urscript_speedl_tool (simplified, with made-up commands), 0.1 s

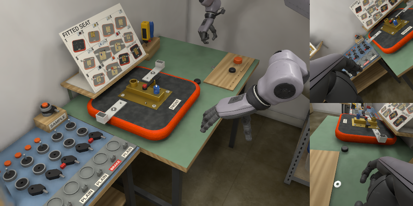R 305 784 1565, 32 92 -22, -82 16 -55, 22, tips 15 21 108, 23 72 109, 5 43 74, -11 40 66, -27 37 59. L 187 568 590, -4 100 -8, 87 0 -49, 96, tips 15 12 123, 26 -105 124, 5 -106 125, -16 -106 122, -40 -102 103. Base. Camera 893, -2 62 79, 100 3 0

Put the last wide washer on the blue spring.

right: speedl(in_tool([0.065, 0.208, 0.029, 0.01, -0.19, -0.27]), a=5)
right: rq_move(196)
right: set_thumb([0.000, 0.000, 0.000])
right: set_index([0.000, 0.000, 0.000])
right: set_middle([0.000, 0.000, 0.000])
right: set_ring([0.000, 0.000, 0.000])
right: set_little([0.000, 0.000, 0.000])
left: speedl(in_tool([0.000, 0.000, 0.000, 0.00, 0.00, 0.00]), a=5)
left: rq_move(0)
left: set_thumb([0.000, 0.000, 0.000])
left: set_index([0.000, 0.000, 0.000])
left: set_middle([0.000, 0.000, 0.000])
left: set_ring([0.000, 0.000, 0.000])
left: set_little([0.000, 0.000, 0.000])
set_base([0.000, 0.000, 0.00])
